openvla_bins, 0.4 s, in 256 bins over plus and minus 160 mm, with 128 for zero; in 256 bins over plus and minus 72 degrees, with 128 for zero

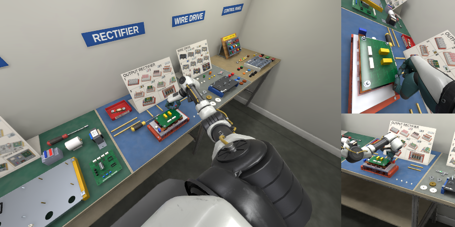R 10 -32 861, -8 67 74, -100 -5 -6, 1, tips 18 34 106, 19 56 107, 7 43 72, -10 40 63, -21 40 58. Base. Head -40 48. Camera 699, 0 -67 -74

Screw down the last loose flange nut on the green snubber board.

130 128 128 129 165 169 0 128 130 127 129 125 127 128 128 126 128 128 127 128 129 126 128 128 128 128 128
